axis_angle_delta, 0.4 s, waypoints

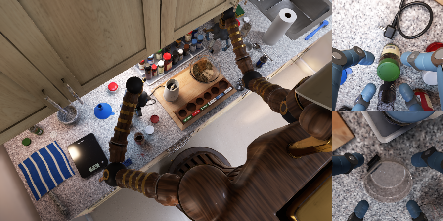R 703 -545 55, 0 0 -100, 25 -97 0, 110, tips 0 -65 179, 64 0 179, 0 64 179, -64 0 179. L 622 171 124, 7 5 -100, -27 -96 -6, 67, tips 0 43 179, 43 0 179, 0 -43 179, -43 0 179. Base. Camera 171 337 1333, 25 -23 -94, -60 -80 3

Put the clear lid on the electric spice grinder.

right position: 0.1 0.0 -1.6; rotation: -0.28 -0.95 0.10 0.1; gripper: 10.9; thumb: 0.0 0.0 0.0; index: 0.0 0.0 0.0; middle: 0.0 0.0 0.0; ring: 0.0 0.0 0.0
left position: 0.1 0.0 -1.5; rotation: -1.00 0.04 -0.05 0.1; gripper: 6.7; thumb: 0.0 0.0 0.0; index: 0.0 0.0 0.0; middle: 0.0 0.0 0.0; ring: 0.0 0.0 0.0
base: 0.0 0.0 0.0
